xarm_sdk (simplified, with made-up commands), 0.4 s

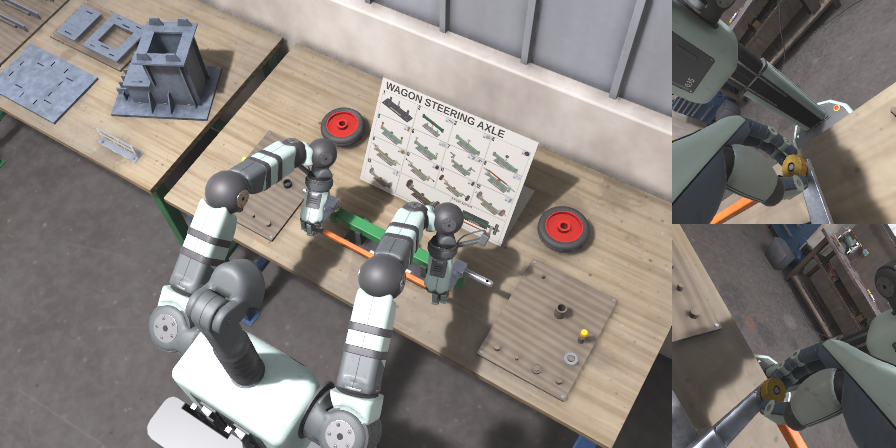R 484 -186 113, 5 0 -100, -97 -26 -5, 20, tips 11 22 104, 19 54 105, 4 53 105, -9 36 47. L 486 177 115, 3 2 -100, 97 25 3, 20, tips 11 -22 104, 19 -55 106, 4 -55 105, -9 -35 47. Base. Camera -189 -553 1743, 37 36 -86, 55 -83 -11
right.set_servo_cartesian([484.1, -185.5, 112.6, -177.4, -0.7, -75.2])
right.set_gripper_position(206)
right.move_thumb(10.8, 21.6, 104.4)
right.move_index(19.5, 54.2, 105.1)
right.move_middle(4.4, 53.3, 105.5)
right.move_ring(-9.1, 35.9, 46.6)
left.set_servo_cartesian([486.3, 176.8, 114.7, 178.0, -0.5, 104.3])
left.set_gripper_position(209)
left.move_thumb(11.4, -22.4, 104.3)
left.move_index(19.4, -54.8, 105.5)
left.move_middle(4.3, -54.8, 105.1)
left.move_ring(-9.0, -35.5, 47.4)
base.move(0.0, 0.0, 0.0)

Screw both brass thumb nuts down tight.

right.set_servo_cartesian([484.6, -186.7, 113.1, -177.7, -0.7, -75.4])
right.set_gripper_position(228)
right.move_thumb(11.2, 20.5, 104.5)
right.move_index(19.6, 55.4, 105.1)
right.move_middle(4.4, 54.4, 105.5)
right.move_ring(-9.1, 36.0, 46.5)
left.set_servo_cartesian([485.9, 177.7, 115.0, 178.0, -0.6, 104.8])
left.set_gripper_position(231)
left.move_thumb(11.2, -21.3, 104.3)
left.move_index(19.4, -55.9, 105.6)
left.move_middle(4.4, -56.0, 105.2)
left.move_ring(-9.1, -35.5, 47.4)
